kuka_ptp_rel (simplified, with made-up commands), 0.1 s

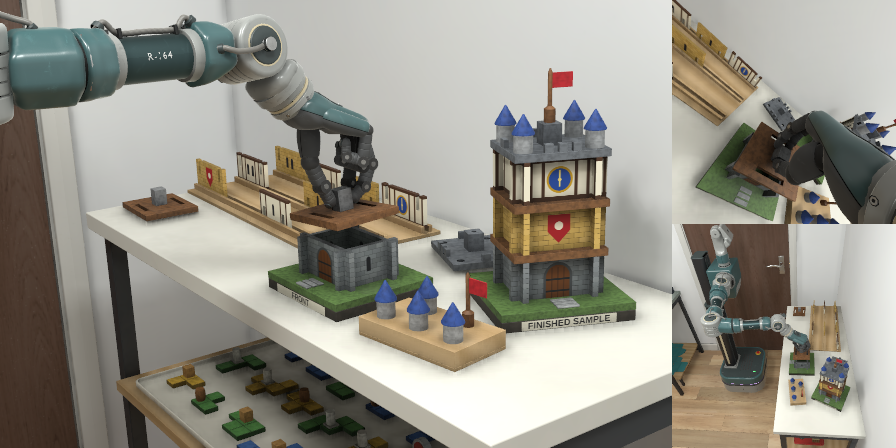R joints 76 85 -79 94 76 -48 13, 548 -471 125, 8 -6 -100, 100 0 8, 14, tips 15 32 124, 25 60 126, 6 61 125, -10 43 56, -22 42 51. Torso joints 616. Base. Camera -111 -1461 438, 53 80 -28, 83 -56 -4

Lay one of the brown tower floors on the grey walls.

PTP_REL {A1 -0.43, A2 -0.02, A3 -0.16, A4 -0.28, A5 0.03, A6 0.63, A7 -0.17}
GRIP(0.0)
